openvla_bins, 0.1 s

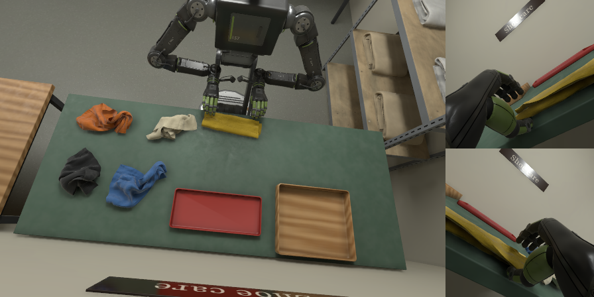R -51 -189 1095, -12 94 31, 1 32 -95, 47, tips 15 16 124, 21 78 125, 4 78 125, -13 78 122, -28 81 109. L 159 -175 1104, -12 94 31, -2 -31 95, 47, tips 15 -16 124, 21 -78 125, 4 -78 125, -12 -78 122, -28 -80 109. Base. Camera 1005, 8 -33 -94

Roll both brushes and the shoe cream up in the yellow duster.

128 127 127 126 128 128 128 128 128 128 128 128 128 128 128 128 128 128 128 128 128 128 128 127 127 126 128 128 126 128 128 128 128 128 128 128 128 128 128 128 128 128 128 128 128 128 128
